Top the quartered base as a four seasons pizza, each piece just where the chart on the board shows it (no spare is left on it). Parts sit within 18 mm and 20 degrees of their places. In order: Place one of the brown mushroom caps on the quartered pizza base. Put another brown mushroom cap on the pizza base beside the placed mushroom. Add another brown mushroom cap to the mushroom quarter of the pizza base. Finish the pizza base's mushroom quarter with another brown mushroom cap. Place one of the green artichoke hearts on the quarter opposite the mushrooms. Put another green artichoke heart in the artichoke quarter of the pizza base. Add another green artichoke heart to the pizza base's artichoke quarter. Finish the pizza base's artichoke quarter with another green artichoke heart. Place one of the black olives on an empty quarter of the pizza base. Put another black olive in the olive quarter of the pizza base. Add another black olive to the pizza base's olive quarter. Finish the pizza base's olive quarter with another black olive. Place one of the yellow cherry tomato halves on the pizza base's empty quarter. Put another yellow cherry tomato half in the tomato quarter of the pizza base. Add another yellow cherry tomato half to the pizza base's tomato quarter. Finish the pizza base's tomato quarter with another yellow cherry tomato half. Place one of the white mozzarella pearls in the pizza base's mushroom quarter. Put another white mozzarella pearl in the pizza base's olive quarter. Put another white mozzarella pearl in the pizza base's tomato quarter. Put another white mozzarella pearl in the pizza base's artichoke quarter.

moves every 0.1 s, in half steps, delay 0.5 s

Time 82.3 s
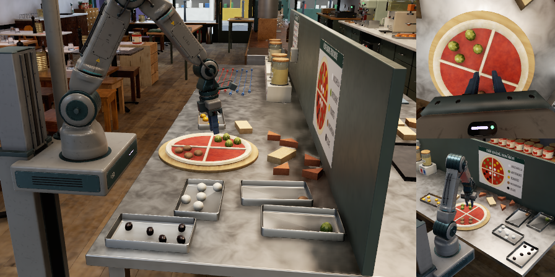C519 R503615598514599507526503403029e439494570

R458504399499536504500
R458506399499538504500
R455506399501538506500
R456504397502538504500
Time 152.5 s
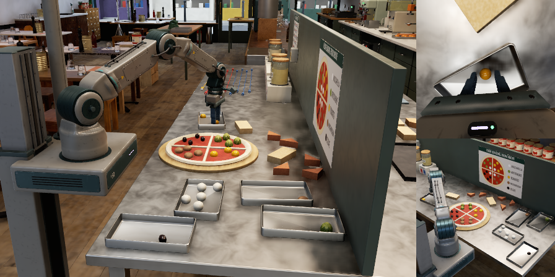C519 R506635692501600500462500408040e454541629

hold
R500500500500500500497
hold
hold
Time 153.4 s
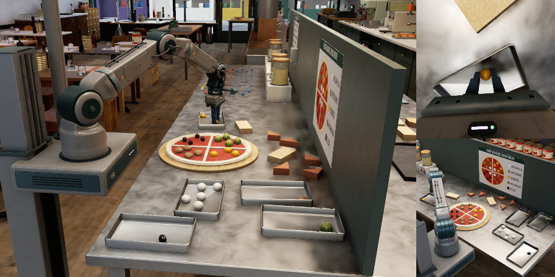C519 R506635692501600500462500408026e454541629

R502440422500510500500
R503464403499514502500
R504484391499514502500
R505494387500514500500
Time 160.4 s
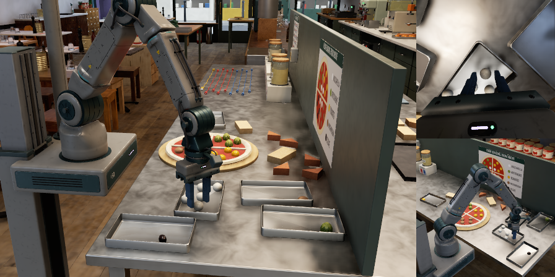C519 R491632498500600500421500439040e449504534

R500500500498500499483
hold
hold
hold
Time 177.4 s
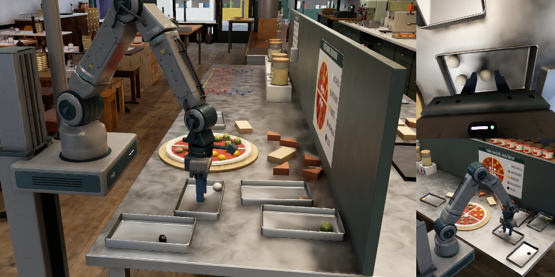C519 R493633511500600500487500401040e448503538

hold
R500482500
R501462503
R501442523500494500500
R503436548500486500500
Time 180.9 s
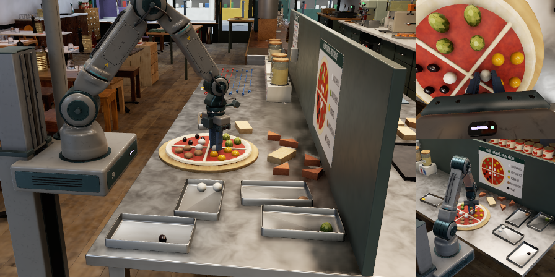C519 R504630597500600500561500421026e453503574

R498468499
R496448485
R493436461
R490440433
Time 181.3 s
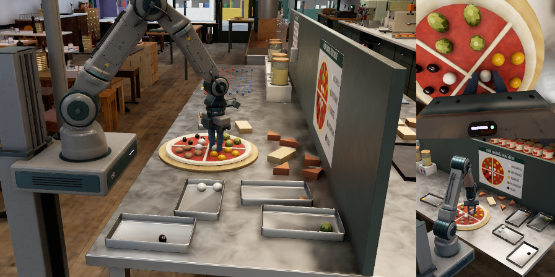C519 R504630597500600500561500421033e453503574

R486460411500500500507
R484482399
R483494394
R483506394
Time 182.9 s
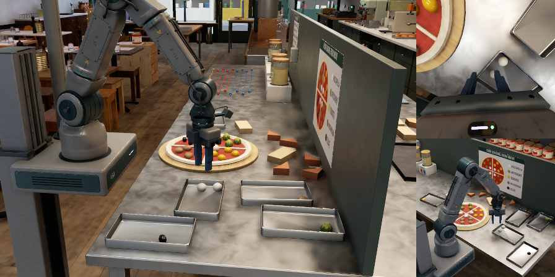C519 R494621532500600501561500421040e438494547

R500500500
hold
R502502501499498502500
R502506501500496500500
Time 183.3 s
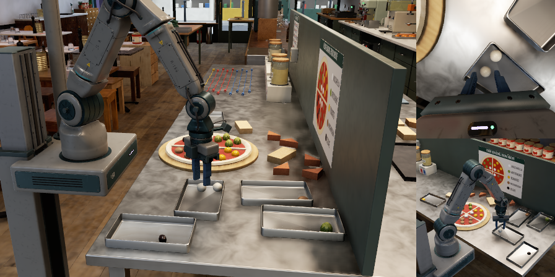C519 R493629526500600500561500421040e442498541

R502510501500494500500
R500510500500494500500
R502508501
R500508500500498500500
R500508500
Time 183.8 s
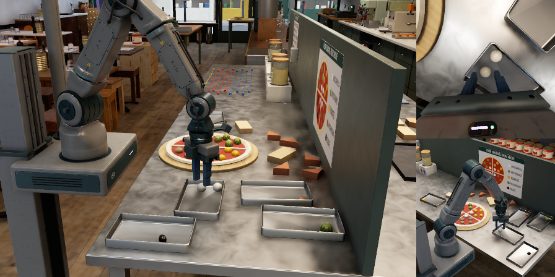C519 R493629526500600500562500421040e443499541

R500508500
R500508500
R500508500
R500506500
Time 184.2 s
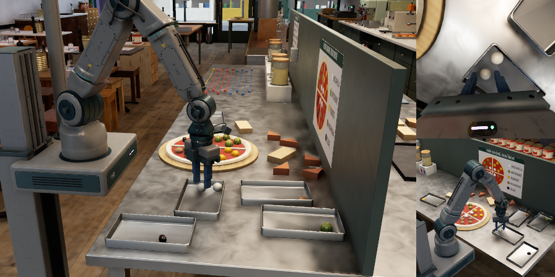C519 R493631526500600500564500423040e444500540

hold
hold
R500500500500500500483
hold
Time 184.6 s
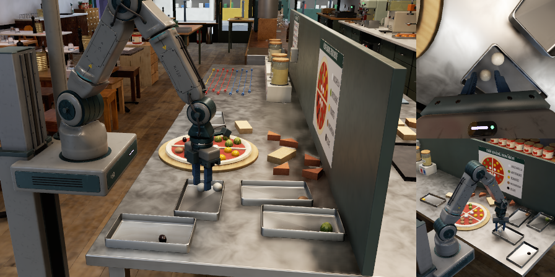C519 R493633526500600500565500424040e445500540

hold
hold
hold
hold
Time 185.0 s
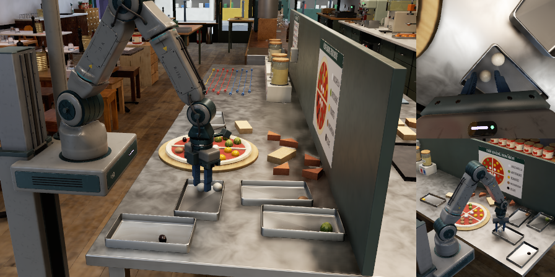C519 R493634526500600500565500424035e446501540

R500478500
R499456504
R504438529
R508434559
R514450589500502500500
R514472607
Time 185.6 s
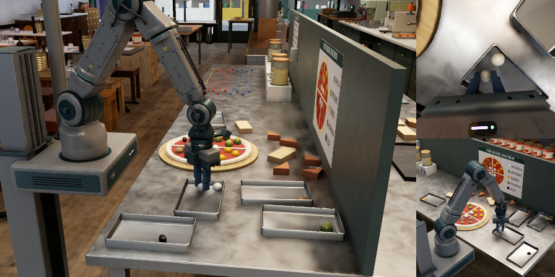C519 R493634526500600500565500424026e446501540

R517490613
R517498613500502500500
R516500615
R516500615
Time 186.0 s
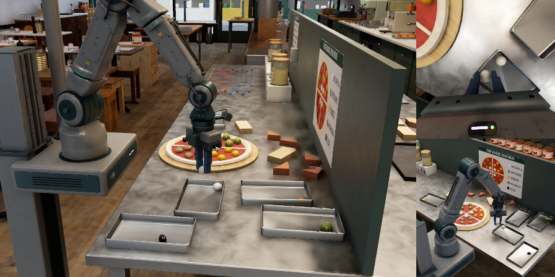C519 R494622532500600500565500424026e439495545

R517500613502502501500
R517500613
R519500614
R516502615500502500500
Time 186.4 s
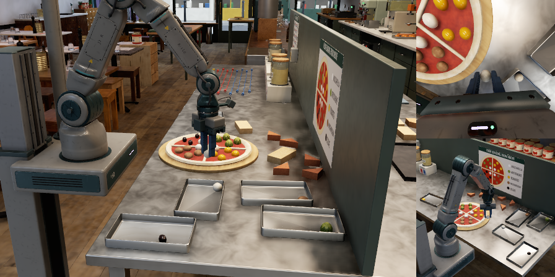C519 R498618558500600499563499422026e438494555

R517506613
R515514609
R514528587
R510542560
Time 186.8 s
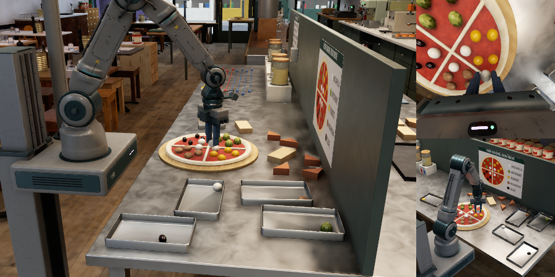C519 R502618583500600500562500422026e442495565

R506542531503502499500
R503534509
R500522500501500498500
R499514497
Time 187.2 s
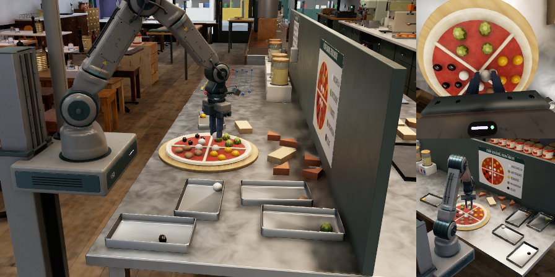C519 R505621606500600499562500421026e448500575

hold
hold
hold
R500500500
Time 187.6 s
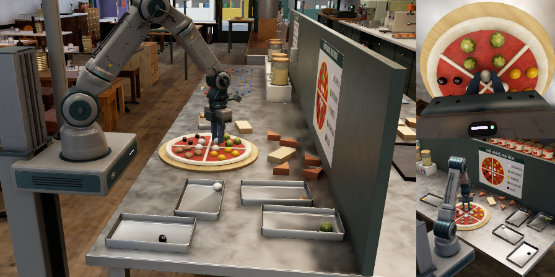C519 R507629612500600500561500421026e454505580

R500500500500500500507
hold
hold
hold
R500496500
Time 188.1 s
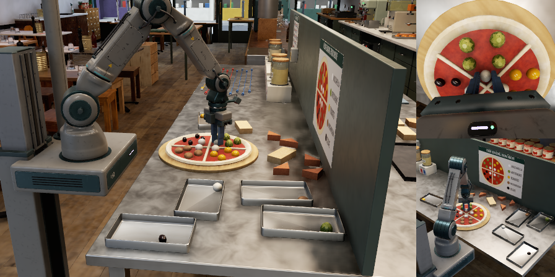C519 R506630612500600500561500421026e455506581

R500480500
R498458499
R497428501
R496406502
R485396504
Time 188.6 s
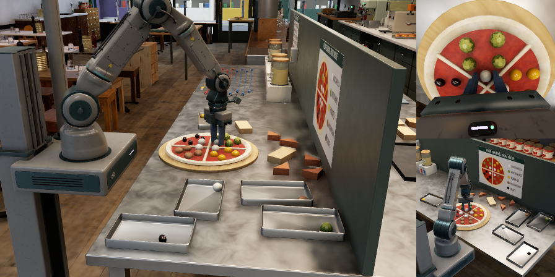C519 R506630612500600500561500421033e455506581

R471398507499500502540
R451414515500500500540
R435434521500500500540
R437460518499500502540
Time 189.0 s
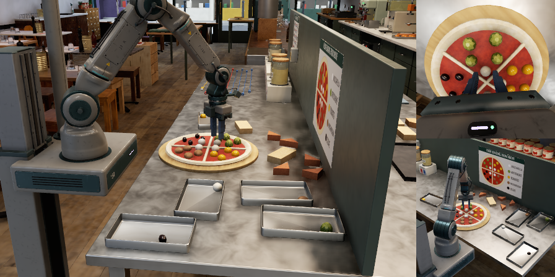C519 R506621612500600500561500421033e450502579

R455478513499500502536
R478494507
R493498503
hold
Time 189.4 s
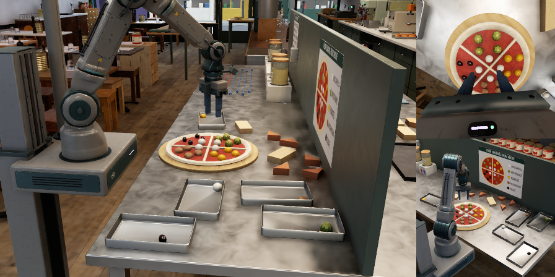C519 R502602613500600500561500421050e436493575

hold
hold
hold
hold
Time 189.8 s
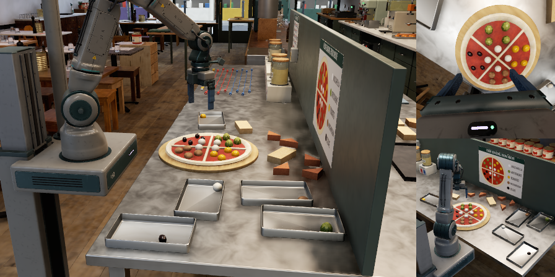C519 R491595617500600500561499421110e428490575

hold
hold
hold
hold
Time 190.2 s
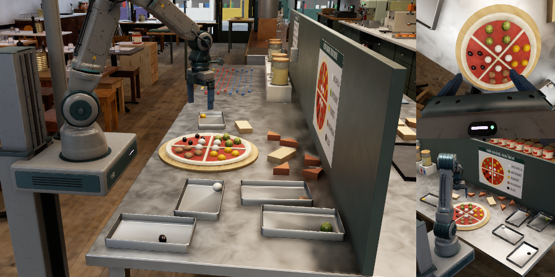C519 R491595617500600500561500421110e428490575

hold
hold
hold
hold
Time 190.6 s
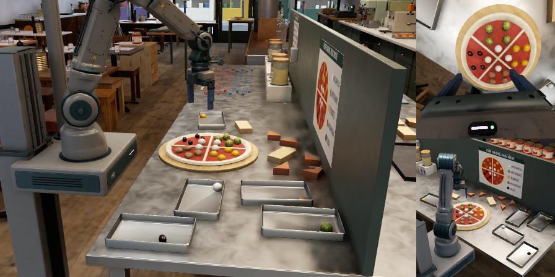C519 R491595617500600500561500421110e428490575

done
